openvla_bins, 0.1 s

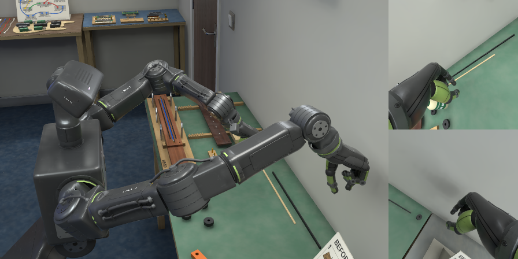R 351 135 995, 7 88 47, 97 -17 18, 10, tips 15 28 125, 15 63 126, 6 44 75, -10 40 66, -21 39 59. L 187 98 1413, 0 88 48, -98 10 -17, 4, tips 15 -33 124, 16 -60 125, 7 -44 74, -10 -40 66, -21 -39 59. Base. Camera 916, 0 -87 -48

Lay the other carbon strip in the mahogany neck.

130 123 138 129 127 131 0 128 131 128 128 128 128 128 128 128 128 128 128 128 128 128 138 127 129 128 128 128 9 128 128 128 128 128 128 128 128 128 128 128 128 128 128 128 128 128 128
